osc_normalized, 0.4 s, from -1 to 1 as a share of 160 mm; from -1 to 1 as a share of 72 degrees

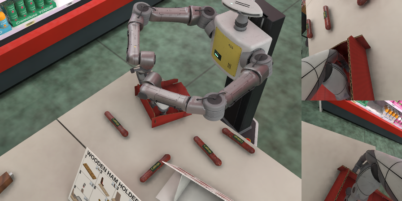R 596 -97 79, 7 35 -94, -17 -92 -35, 27, tips 15 20 122, 17 81 123, 7 47 80, -11 43 71. L 593 43 17, 2 -40 -91, 34 -86 39, 27, tips 15 -20 122, 17 -80 123, 7 -47 80, -11 -44 72. Base. Camera 1235 1050 1512, -33 -55 -76, -86 51 0

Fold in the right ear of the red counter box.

[-0.331, -0.096, 0.047, 0.058, -0.029, -0.351, 0.47, 0.000, 0.000, 0.000, 0.002, 0.013, 0.006, 0.000, 0.000, 0.000, 0.000, 0.000, 0.000, -0.001, -0.002, 0.007, 0.000, 0.000, 0.000, 0.28, 0.000, 0.000, 0.000, 0.000, 0.000, 0.000, 0.000, 0.000, 0.000, 0.000, 0.000, 0.000, 0.000, 0.000, 0.000]
